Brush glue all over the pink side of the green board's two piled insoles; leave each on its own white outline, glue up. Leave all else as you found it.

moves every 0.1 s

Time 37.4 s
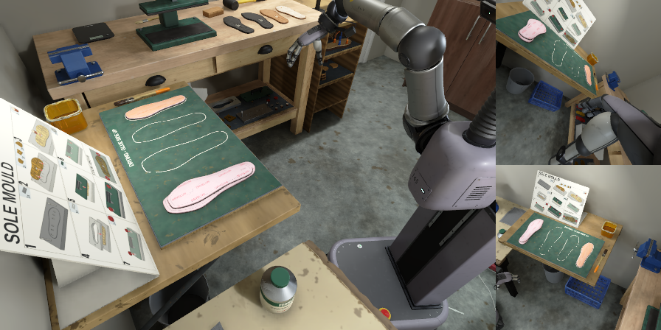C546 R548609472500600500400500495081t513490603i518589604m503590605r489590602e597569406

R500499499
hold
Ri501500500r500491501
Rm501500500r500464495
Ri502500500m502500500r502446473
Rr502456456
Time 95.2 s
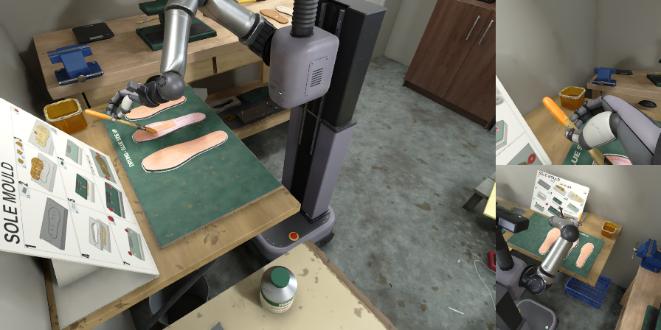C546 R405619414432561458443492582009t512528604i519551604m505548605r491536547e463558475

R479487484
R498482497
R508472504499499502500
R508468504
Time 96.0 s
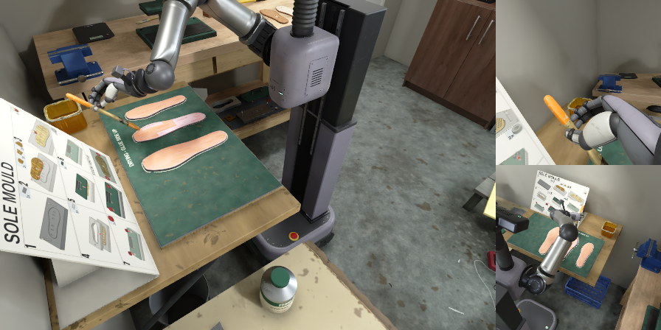C546 R401607411429555456443492582009t512528604i519551604m505548605r491536547e464556476

hold
R510509501499500501500
R518518501498500502500
R521525500499500502500
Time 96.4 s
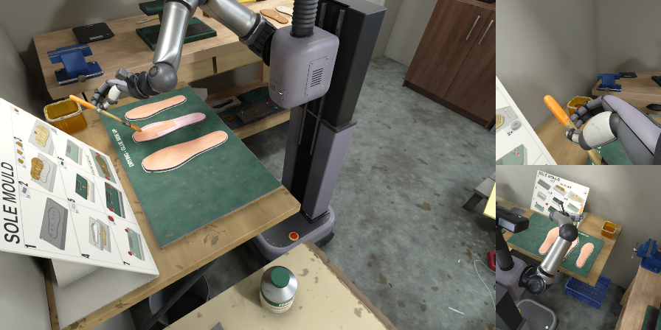C546 R403609411429554455443492582009t512528604i519551604m505548605r491536547e464556475

R518524500500500500500
R514518501502500498500
R513511504502500497500
R517506508502500496500
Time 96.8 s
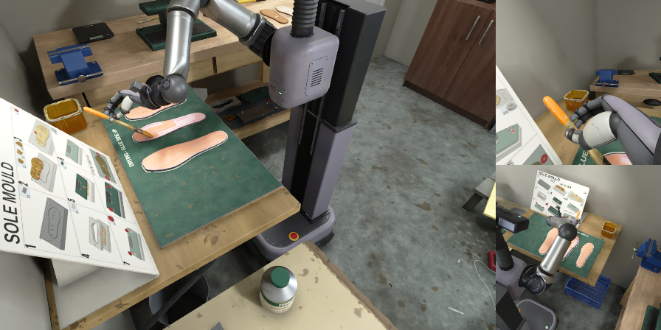C546 R408616411429555456443492582009t512528604i519551604m505548605r491536547e464557473

R520504512502500496500
R523504515503500496500
R523504516503500496500
R524502518
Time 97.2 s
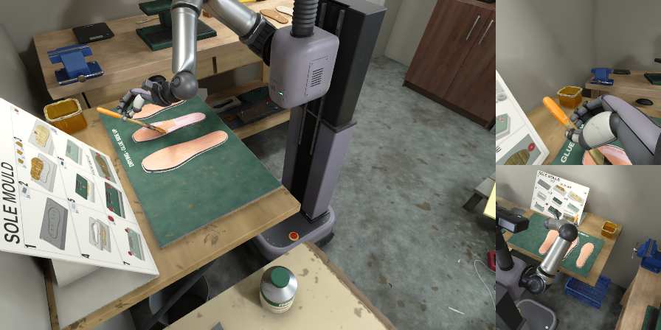C546 R416618416432560457442492581009t512528604i519551604m505548605r491536547e465555477

R525501519
R526500520
R527501519
R528500518e503494511
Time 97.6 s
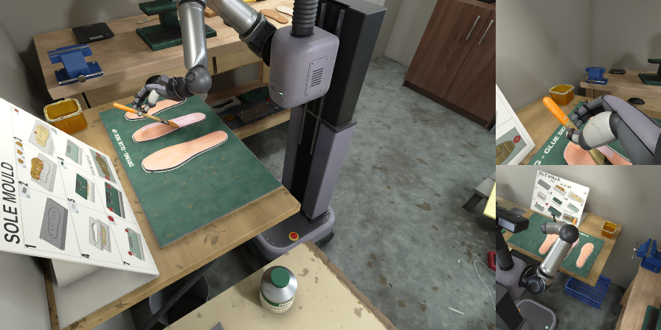C546 R424619423433561458442492581009t512528604i519551604m505548605r491536547e467552481

R528501517
R528500517
R528501517
R527501519
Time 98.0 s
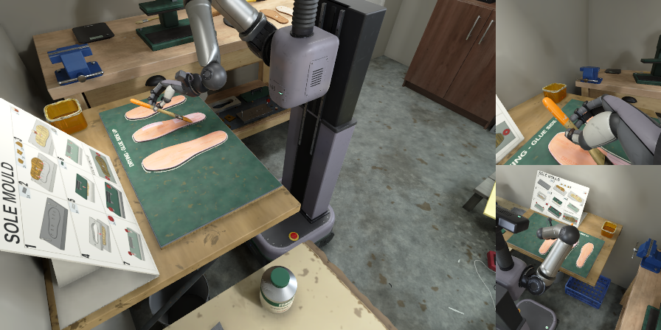C546 R434619429433561458442492581009t512528604i519551604m505548605r491536547e468550484

R524500520
R516500515
R508500508
R503500502
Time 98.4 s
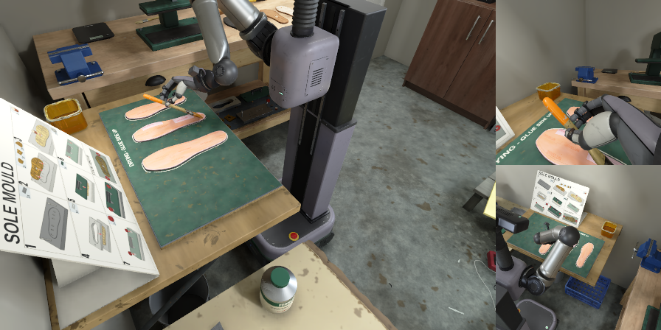C546 R440620434433561458442492581009t512528604i519551604m505548605r491536547e470548486

Rt499512496m500492497
hold
hold
hold
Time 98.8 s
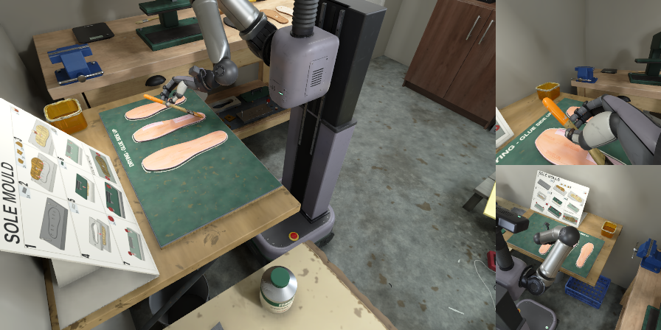C546 R441620434433561458442492581009t512528604i519551604m505548605r491536547e470548486

hold
R501500499
hold
hold
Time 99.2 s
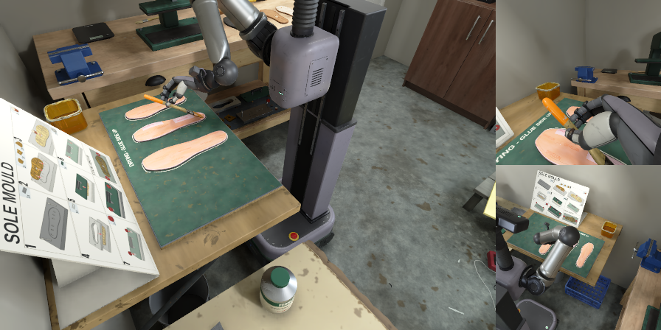C546 R441620434433561458442492581009t512528604i519551604m505548605r491536547e470548486

R498501504
R494501508
R490501510
R486501507
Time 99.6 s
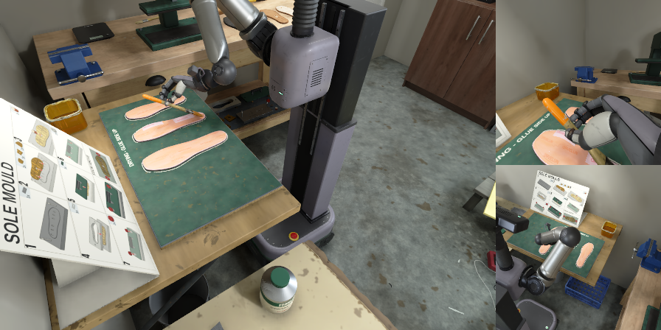C546 R439620436433561458442492581009t512528604i519551604m505548605r491536547e469548488

R480501500
R474500492
R471500487
R471500484
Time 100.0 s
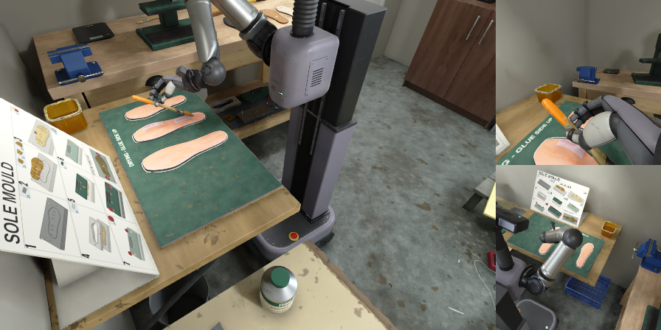C546 R431621435433561458442492581009t512528604i519551604m505548605r491536547e467550490

R471500483
R471500483
R471500483
R471500484
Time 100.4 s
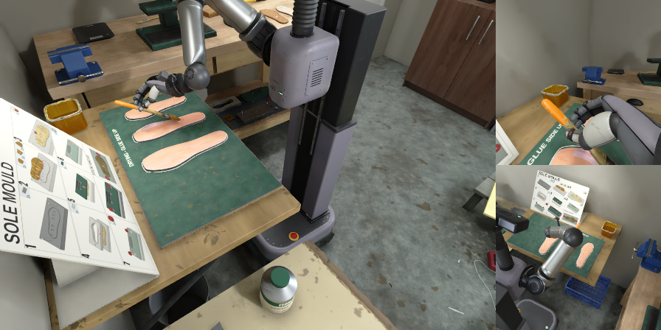C546 R420621430433561458442492581009t512528604i519551604m505548605r491536547e465552487

R470500485
R470500487500500501500
R470499488499500502500
R472497489498500503500
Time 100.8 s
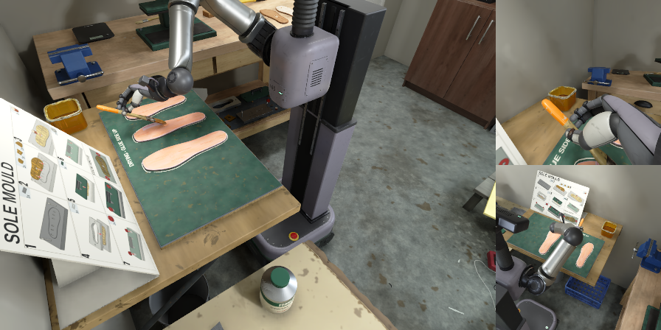C546 R409621425433561458442492581009t512528604i519551604m505548605r491536547e463556484

R473496487497500504500
R475496486497500505500
R477496483497500505500
R481495481497500505500
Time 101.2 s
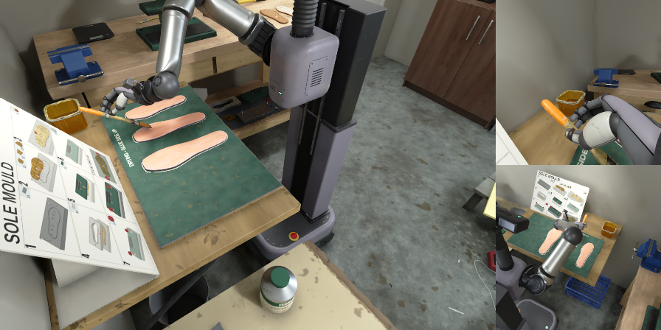C546 R400620420430556456443492582009t512528604i519551604m505548605r491536547e461559480

R491490485
R503484490499500503500
R511475496
R514471498499500501500
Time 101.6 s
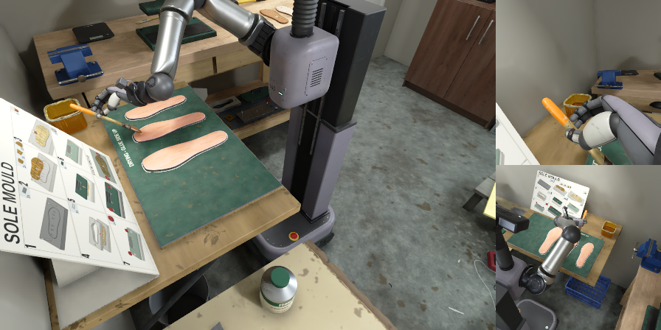C546 R398615416428553456443491582009t512528604i519551604m505549606r491536547e462559478

R510477499
hold
hold
R501499500
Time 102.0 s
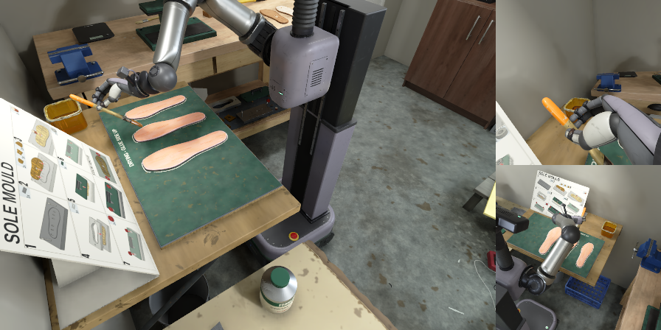C546 R400610416428552455443492582009t512528604i519551604m505549606r491536547e463556479

hold
R501498500501498501500
R495494497504490503500
R489489495508480505500
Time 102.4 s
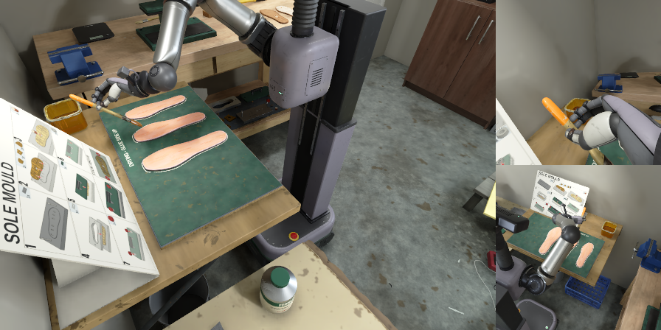C546 R400609416428552454441490580009t512528604i519551604m505549606r491536547e464556480

R485485493512470507500
R484483492514465508500
R488485493513466508500
R493488494512469507500
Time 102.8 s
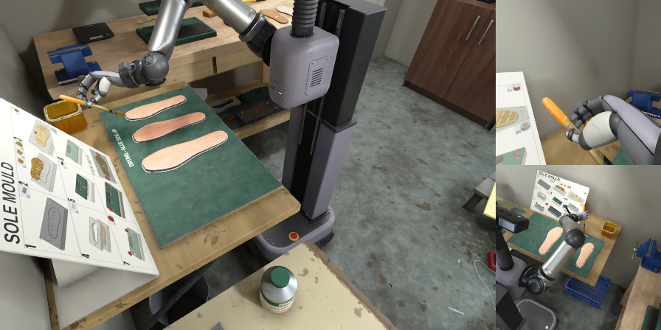C546 R395604413445555438418474550009t512528604i519551604m505549606r491536547e463554490

R498492496512469507500t499511496i500498500m500491495
R501494497513468507500
R503496500512469507500
R505497503511471507500
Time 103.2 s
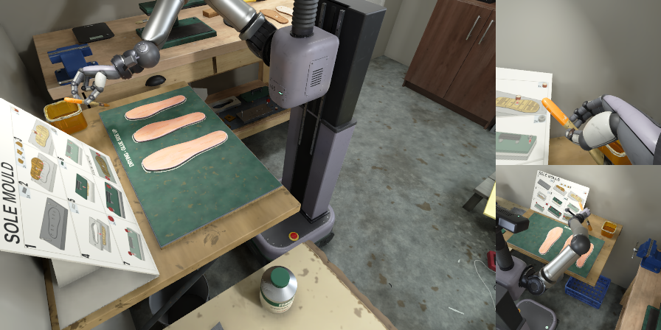C546 R394603411462561430409463517009t512528604i519551605m505548605r491536547e463554500

R509500506511470507500
R511503509512468508500
R513505511512468507500
R513507514512470507500
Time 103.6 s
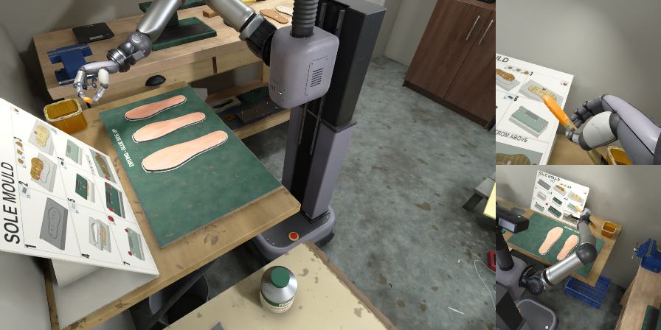C546 R398603414483568429413456478009t512528604i519551605m506548605r491536547e461560511

R516510519512469507500
R518514525513466508500
R520518534515462508500
R521521542516461509500e498526526
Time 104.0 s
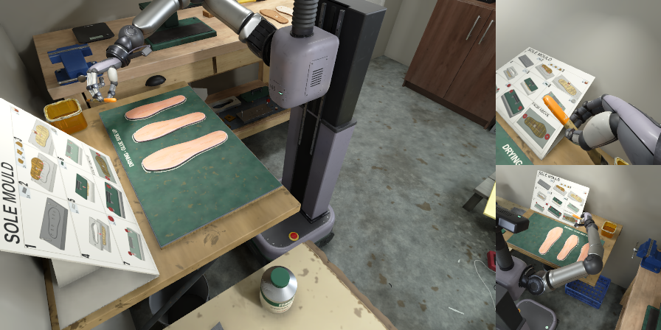C546 R405609422505580440437456436009t512528604i519551605m506548605r491536547e459569522

R520524550516460509500e500522521
R519526556515459509500
R516528563515459509500
R513529569516459509500t500511496
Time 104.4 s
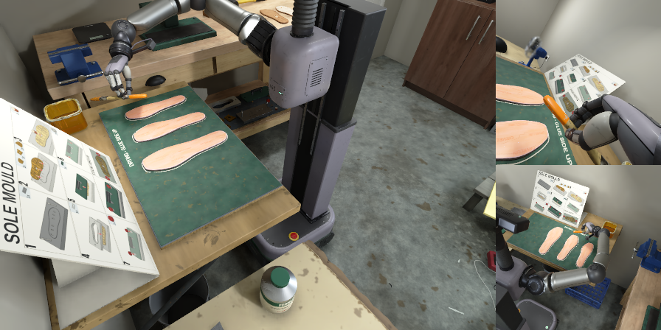C546 R412618442520591462479466408009t512528604i519551605m506548605r491536547e459576529

R508530574516460509500
R505530578517460509500
R499529581516461508500
R494528580516462508500
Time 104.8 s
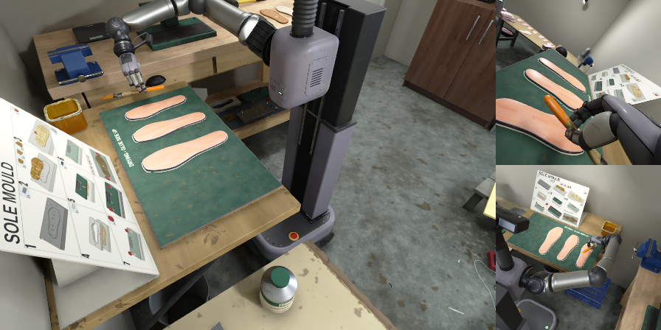C546 R414629470520597490527485405009t512528604i519551605m506548605r491536547e459580531

R492527569513468506500
R494528552510476505500
R497527530506486503500
R499526513
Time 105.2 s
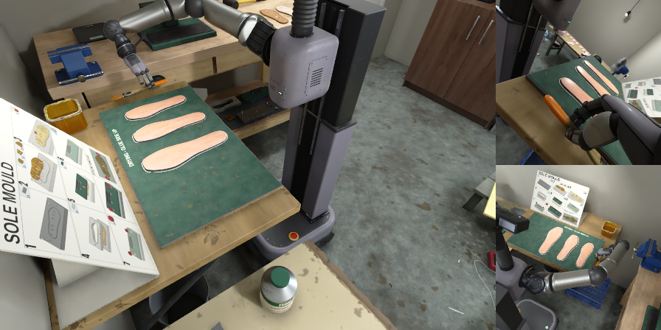C546 R411639491515599508556498417009t512528604i519551605m506548605r491536547e457582529

R500521503
R501517499t500508498m499493497
R501509499t500503499i500499500m500498499
Rt500499500i500501500m500501500
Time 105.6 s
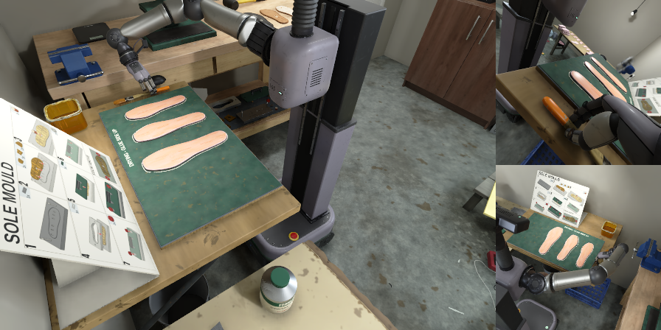C546 R411646492514599509558500418009t512528604i519551605m505548605r491536547e456584528

Rt500498500i500502500m500503500
Rt500497500i500504500m500504501
R501500499i500503500m500505501
Ri500501500
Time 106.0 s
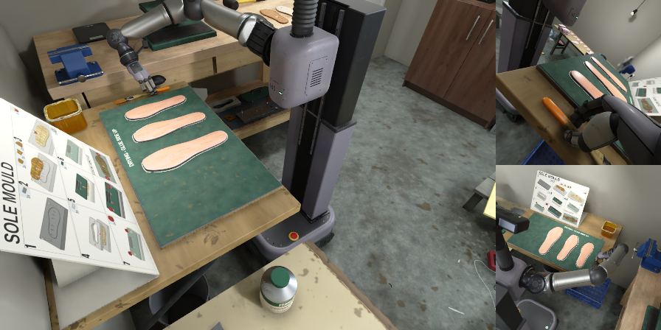C546 R411646492514599509558500418015t512524604i519554605m505550604r491536547e456584528

Rm501505501
Rm501505501
hold
hold
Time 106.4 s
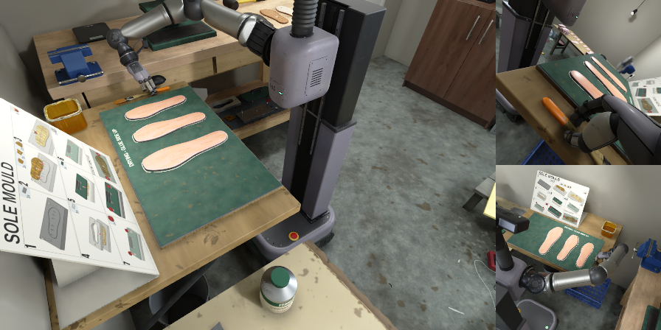C546 R411646492514599509558500418017t512524604i519554605m506553604r491536547e456584528

R501492499t500493500i500508500m500515501r500499503
R501482499t500485500i500516500m500525500r500499504
R501468499i501515501m499520500r500499504
R504457500m499507499r500499505
